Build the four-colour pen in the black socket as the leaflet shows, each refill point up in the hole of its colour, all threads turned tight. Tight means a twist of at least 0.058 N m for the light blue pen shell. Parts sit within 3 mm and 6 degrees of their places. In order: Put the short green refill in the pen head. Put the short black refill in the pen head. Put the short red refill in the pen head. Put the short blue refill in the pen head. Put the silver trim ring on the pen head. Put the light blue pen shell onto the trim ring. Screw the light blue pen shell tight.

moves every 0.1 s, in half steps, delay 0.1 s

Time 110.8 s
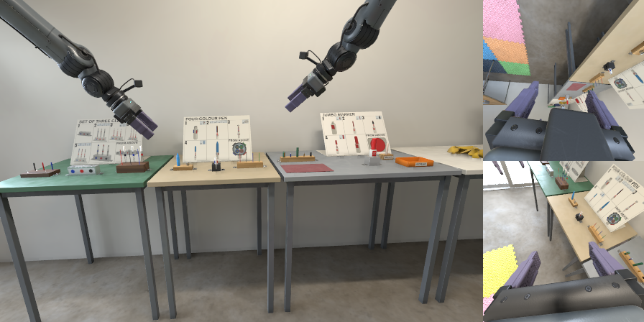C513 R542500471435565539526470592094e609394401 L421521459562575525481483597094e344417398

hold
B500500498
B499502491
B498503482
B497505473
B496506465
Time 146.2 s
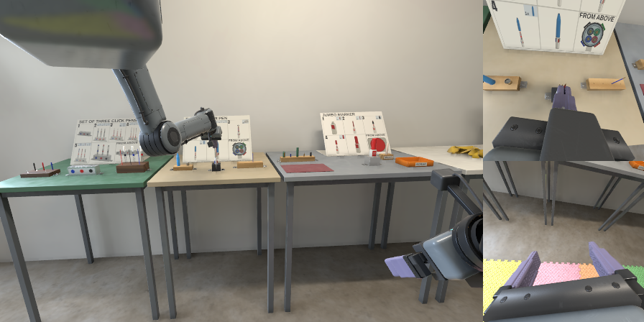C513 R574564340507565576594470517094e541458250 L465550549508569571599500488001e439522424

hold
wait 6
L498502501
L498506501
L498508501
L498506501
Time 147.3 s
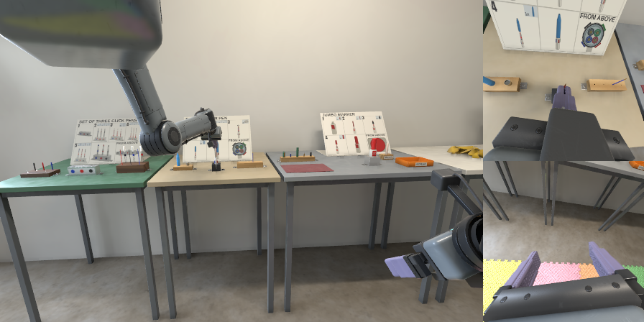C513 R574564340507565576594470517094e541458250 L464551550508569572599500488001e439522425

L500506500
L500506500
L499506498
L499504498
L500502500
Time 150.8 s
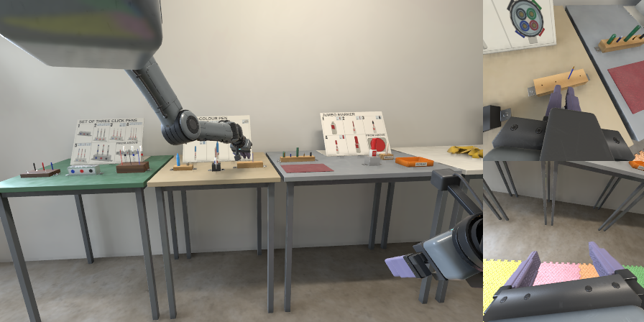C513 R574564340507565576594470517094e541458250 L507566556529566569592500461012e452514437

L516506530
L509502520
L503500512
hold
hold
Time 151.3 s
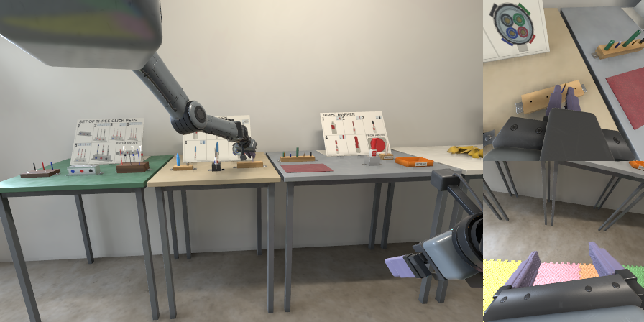C513 R574564340507565576594470517094e541458250 L512568563530566569592500460012e456508447

hold
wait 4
L502502499500500500488
hold
hold
hold
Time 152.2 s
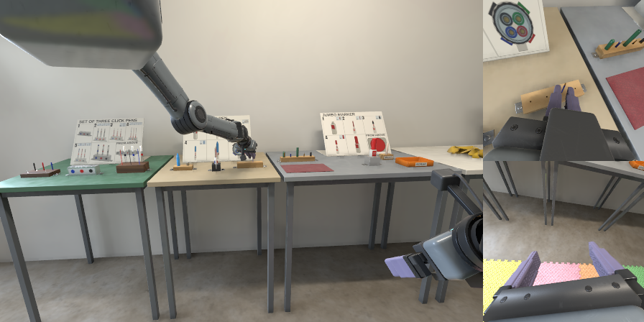C513 R574564340507565576594470517094e541458250 L512568563530566569592500460012e456508447

hold
hold
hold
hold
L500486500
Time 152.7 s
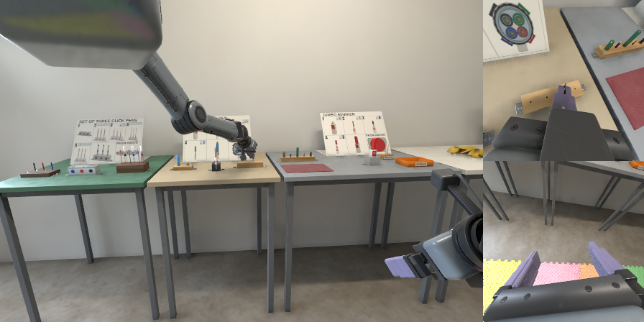C513 R574564340507565576594470517094e541458250 L512568563530566569592500460002e456508447

L500472500
L500456500
L498448496
L486446478
L468450460500502500500e485530443
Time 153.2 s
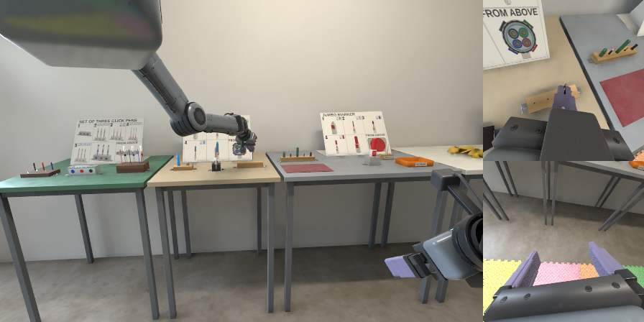C513 R574564341507565576594470517094e541458250 L512557562530566569592500460002e456510445

L443468452500508500500
L423482456500512500500
L410490462500516500500
L407494466502516499500
L409498465502516499500
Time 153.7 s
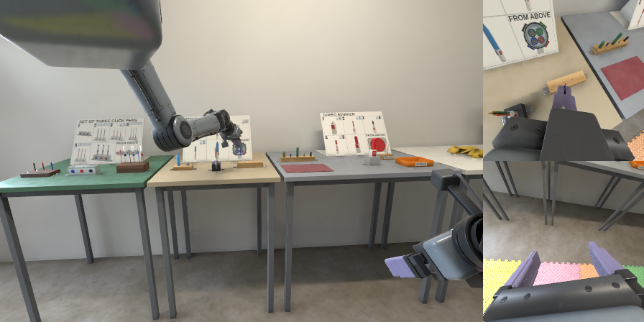C513 R574564340507565576594470517094e541458250 L493550550537566566587500451002e447519429

L409500465500518500500
L407498470500518500500e505500482
L407500479500518500500
L420502499499516498500
L436502523499514498500
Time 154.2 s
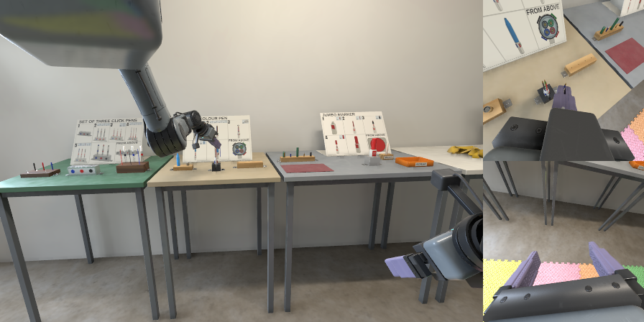C513 R574564340507565576594470517094e541458250 L467550542547565560578501438002e444521421

L463502535500512500500
L488502532
L504502522
L512502517
L507500510500500500500
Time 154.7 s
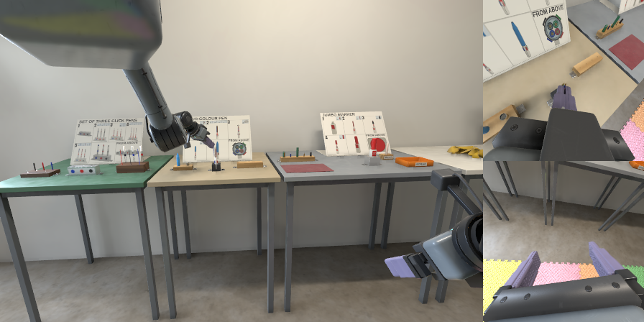C513 R574564340507565576594470517094e541458250 L461550549551565556574500433002e442519434

hold
L500500500
hold
hold
hold
hold
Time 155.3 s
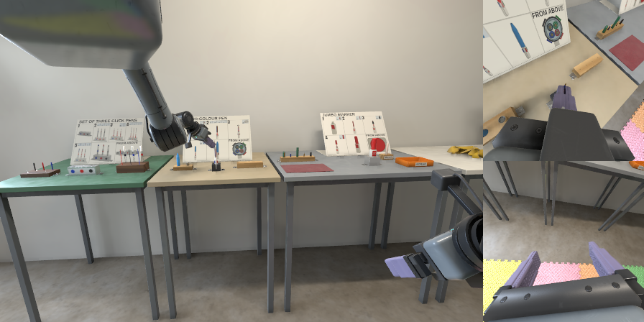C513 R574564340507565576594470517094e541458250 L462550550551565556574500433002e442519435

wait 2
L500502500
L502506499
L502508499
L500508500
L500506500
L500504500
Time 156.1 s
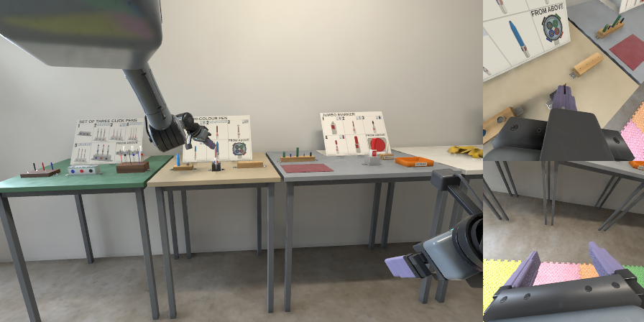C513 R574564340507565576594470517094e541458250 L462552550551565556574500433002e441519434

L500504500
L500504500
hold
L500502500
hold
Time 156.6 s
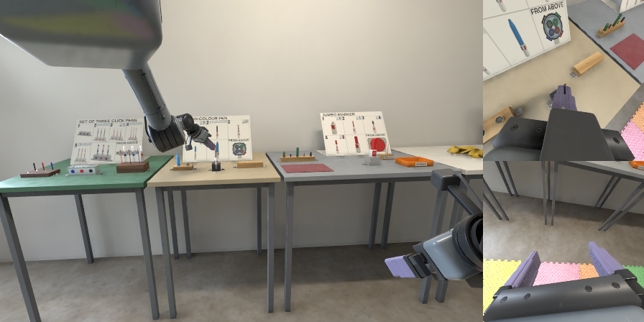C513 R574564340507565576594470517094e541458250 L462553550551565556574501433002e441519434

hold
L500510500
L500518500
L497520499
L498518501
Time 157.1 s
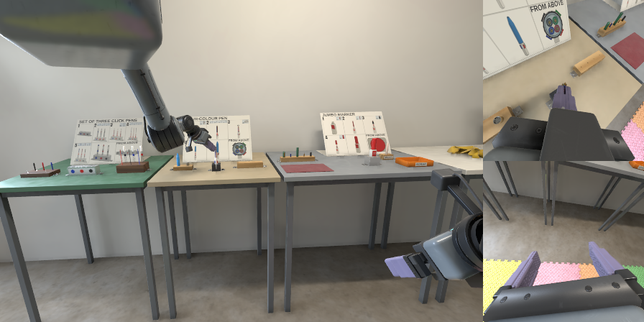C513 R574564340507565576594470517094e541458250 L462555550551565556574500433002e440520434

L500514500
L502508499500500500511
L502504499
hold
hold
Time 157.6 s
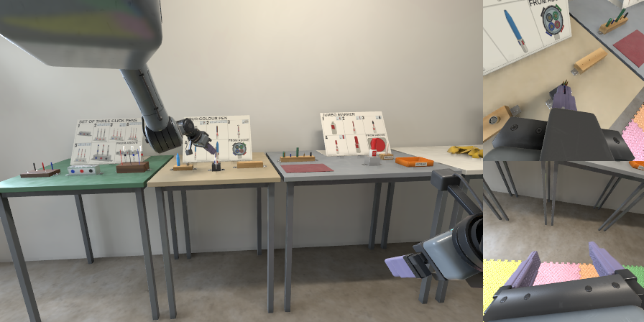C513 R574564340507565576594470517094e541458250 L462558550551565556574500433002e439520433

hold
hold
hold
hold
L490494492
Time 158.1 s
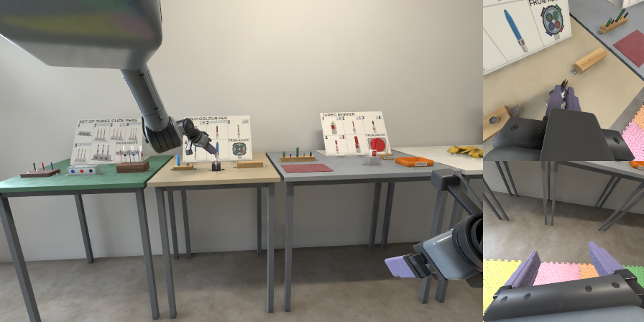C513 R574564340507565576594470517094e541458250 L462558550551565556574500433013e439520433

L479488483498504501512e507500497
L467492482498516510500
L463498491497530521500
L458506504494544531500
L456512514493552538500
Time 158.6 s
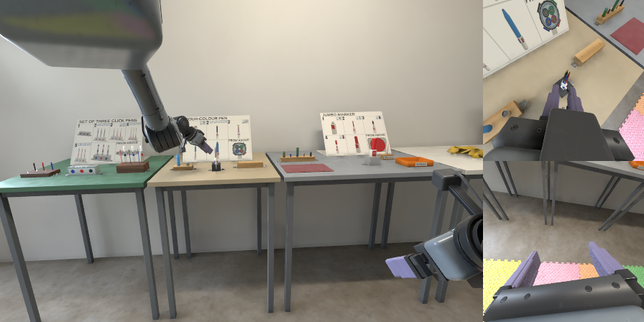C513 R574564340507565576594470517094e541458250 L456557547552570549565505424025e436520437

L455514516494556540500
L453516517492558541500
L451516518492558541500e450448587
L449514519494556540500e466448570
L453512517494556540500e467448562
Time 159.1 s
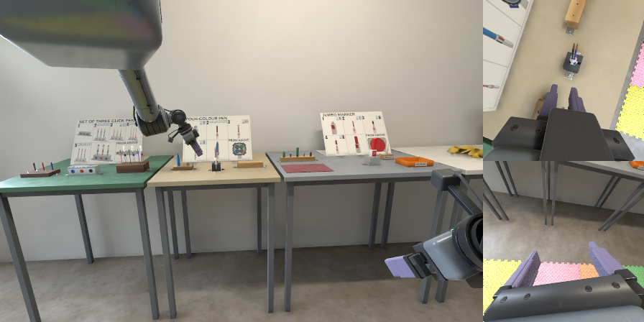C513 R574564340507565576594470517094e541458250 L443561551539590519513515402025e420509462

L451512518494556540500
L451512518494554540500
L456514518495548537500
L464518518496536526500
L473520519499522516500
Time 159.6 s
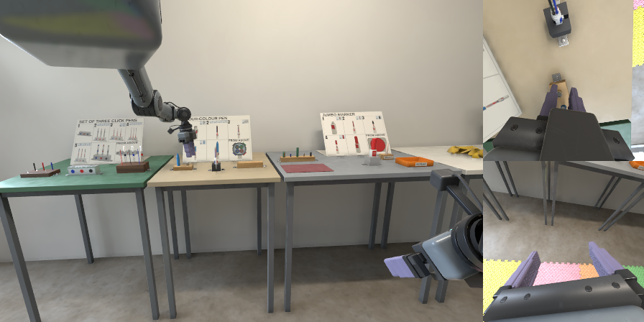C513 R574564341507565576594470517094e541458250 L430565556508600501458504409025e411494477

L481520520
L486520517501502502500
L493512510
L499504503
hold
